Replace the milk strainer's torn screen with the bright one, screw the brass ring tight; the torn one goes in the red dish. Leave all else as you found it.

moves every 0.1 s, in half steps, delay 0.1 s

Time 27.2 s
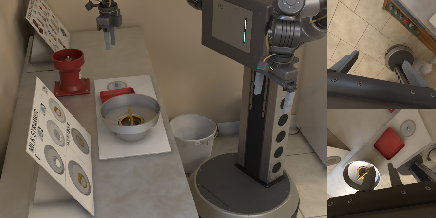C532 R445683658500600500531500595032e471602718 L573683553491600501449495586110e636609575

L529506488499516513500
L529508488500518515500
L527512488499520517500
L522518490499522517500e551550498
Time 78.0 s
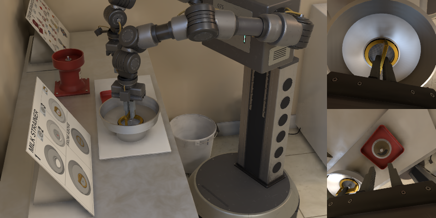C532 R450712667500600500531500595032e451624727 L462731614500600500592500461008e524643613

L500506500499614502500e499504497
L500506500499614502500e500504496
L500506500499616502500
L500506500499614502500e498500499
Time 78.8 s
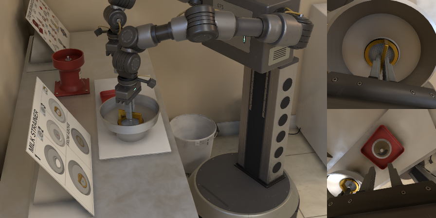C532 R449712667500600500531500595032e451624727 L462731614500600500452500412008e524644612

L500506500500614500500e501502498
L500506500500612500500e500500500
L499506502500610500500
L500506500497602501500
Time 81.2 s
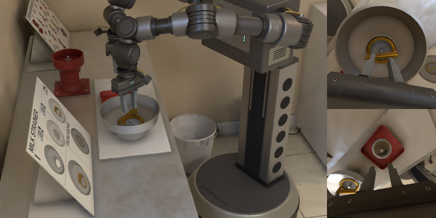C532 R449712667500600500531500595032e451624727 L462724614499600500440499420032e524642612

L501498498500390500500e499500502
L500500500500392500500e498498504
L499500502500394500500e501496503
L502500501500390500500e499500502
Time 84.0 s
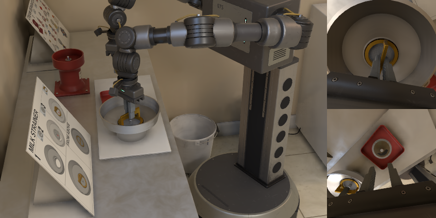C532 R449712667500600500531500595032e451624727 L462731614500600500429500570008e523651611

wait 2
L500502500
L500506500500504500500
L500508500500520500500
L500508500500542500500
L500508500500566500500
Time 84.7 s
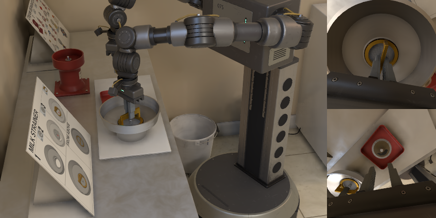C532 R450712667500600500531500595032e451624727 L462731614500600500436500577008e523650611

L500508500500586500500
L500508500500598500500e504478502
L500508500498604499500
L500508500498608499500
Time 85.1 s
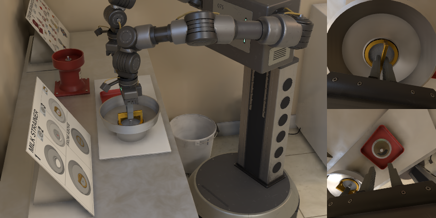C532 R450712667500600500531500595032e451624727 L462731614499600500495500600008e524646612

L500508500498612499500e502494501
L501508498498610499500e500502500
L501508498498610499500e500502500
L501508498498610499500e500504500
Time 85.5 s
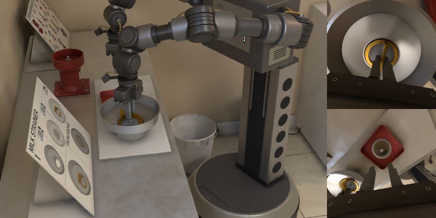C532 R450712667500600500531500595032e451624727 L462731614499600500562500578008e524644612

L501508498498608499500e500502500
L501508498498610499500e500502500
L501508498498610499500e500502500
L501508498497610501500e498504499
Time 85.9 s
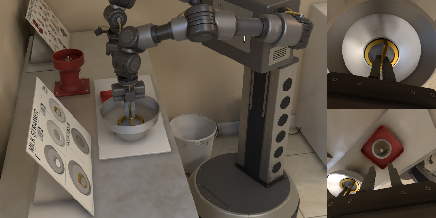C532 R449712667500600500531500595032e451624727 L462732614500600500600500509008e524644612

L499508497497610501500e498506499
L499508497497610501500e498506499
L499508497497610501500e501500498
L498508499497610501500e501500498
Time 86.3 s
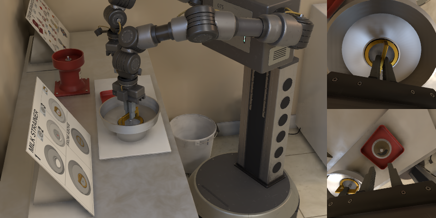C532 R450712667500600500531500595032e451624727 L462732614500600500568500427008e524644612

L498508499497610501500e501502498
L498508499499610502500e502502494
L498508499499608502500e500506496
L498510499499602502500e501506494
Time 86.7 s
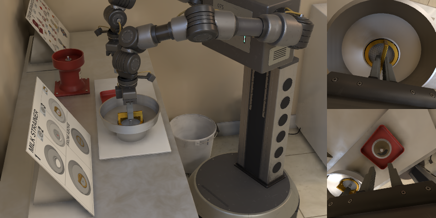C532 R450712667500600500531500595032e451624727 L462732614500600500504500400008e524644613

L498514499499590502500e498512495
L498518499499576502500e501508494
L498522499500562500500e499510497
L498522499500552500500e500512496
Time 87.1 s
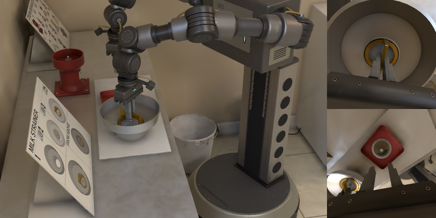C532 R450712667500600500531500595032e451624727 L462732614500600500442500419008e524644612

L498522499500546500500e500510496
L500522500500540500500e500508496
L500522500500536500500e501508494
L500522500500530500500e498514495
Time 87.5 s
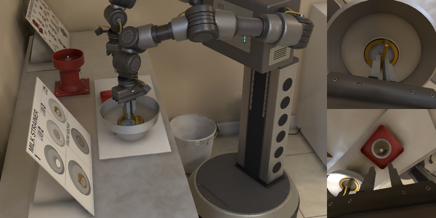C532 R450712668500600500531500595032e451624727 L462732614499600500418499443008e524644612

L500522500500526500500e497514497
L500522500500518500500
hold
hold
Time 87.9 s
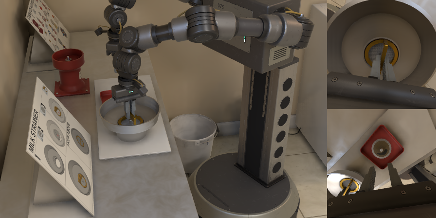C532 R450712668500600500531500595032e451624727 L462732614499600500410499457008e524644612

L500512500
L500504500500502500524
L500502500
hold
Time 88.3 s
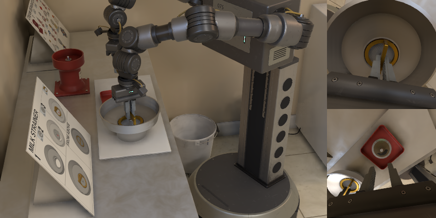C532 R449712667500600500531500595032e451624727 L462732614500600500409500458008e524644612

L500498500
hold
hold
L500498500500500500503
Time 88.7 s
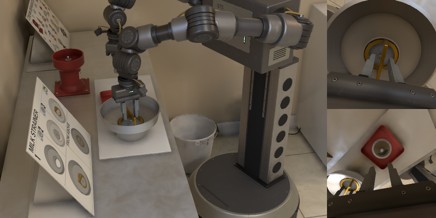C532 R449712667500600500531500595032e451624727 L462732614499600500409499458032e524644612

L500486500
L500466500500500500507
L503438499
L510418498500500500509
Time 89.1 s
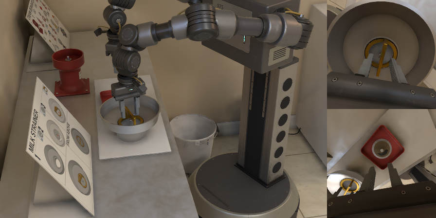C532 R449712667500600500531500595032e451624727 L462728614499600500409499458042e525642612

L535410489
L562418481500500500507
L576430474
L576446474
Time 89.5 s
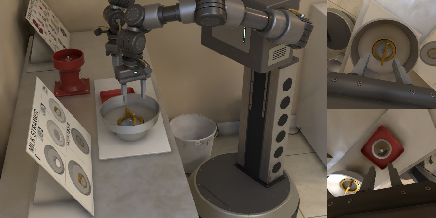C532 R449712667500600500531500595032e451624727 L469710612499600500409499458058e532627607

L561466480
L540478487
L518490494
L505496498501500498503
